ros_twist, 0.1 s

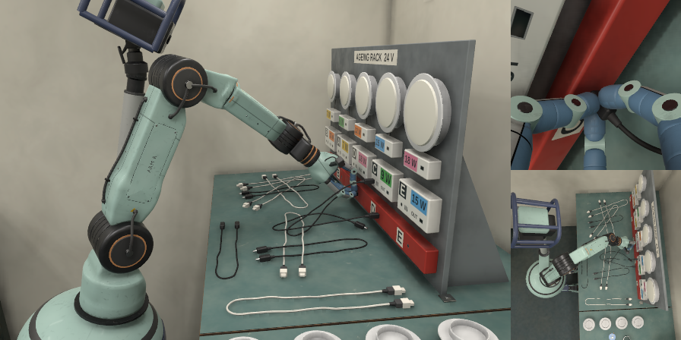R 582 203 869, 75 -3 -66, -66 2 -75, 4, tips 0 -5 141, 11 5 143, -11 5 143. Base. Camera 247 -820 1252, 6 96 -29, 100 -7 -4

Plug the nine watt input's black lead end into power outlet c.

twist: {linear: {x: -0.020, y: 0.001, z: 0.010}, angular: {x: 0.00, y: 0.00, z: 0.00}}
gripper: {position: 0.002}
thumb: {thumb_x: 0.000, thumb_y: 0.000, thumb_z: 0.000}
index: {index_x: 0.010, index_y: 0.000, index_z: 0.010}
middle: {middle_x: -0.010, middle_y: 0.000, middle_z: 0.010}
cmd_vel: {linear: {x: 0.000, y: 0.000}, angular: {z: 0.00}}
